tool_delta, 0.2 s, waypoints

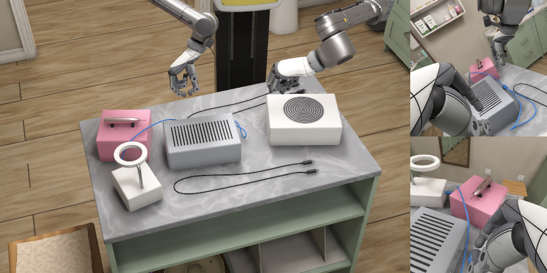R -88 1193 1442, 19 90 -39, -98 13 -17, 0, tips 18 40 122, 19 61 124, 7 47 80, -11 43 71. L 189 1105 1353, -25 96 12, 97 25 5, 7, tips 16 -34 134, 17 -67 135, 7 -47 80, -11 -43 72. Base. Camera 1338, -2 69 72, 100 3 0

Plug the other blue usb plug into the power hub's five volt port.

R478505542499501499500t500500500i500500500m500500500r500500501 L500500500500500500499t500500500i500500500m500500500r500500500 B500500500
